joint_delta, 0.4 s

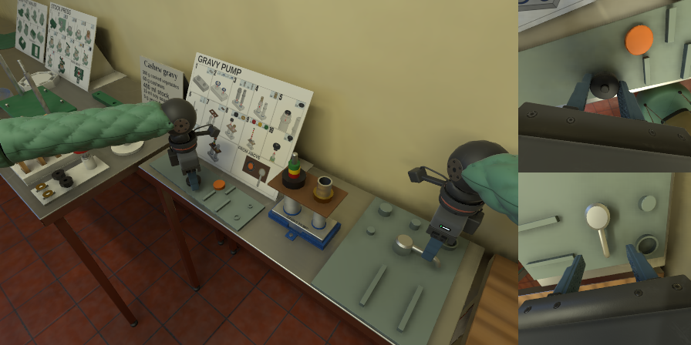R joints -52 112 35 93 103 -71 -44, 742 -647 79, 0 0 -100, 86 -50 0, 65. L joints 86 15 -93 73 87 -84 -3, 904 -63 30, 0 0 -100, -88 -48 0, 41. Torso joints 588. Base. Camera 310 -368 637, 72 14 -68, 16 -99 -3

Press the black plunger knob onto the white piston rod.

L502500502502501496501496 B500500500
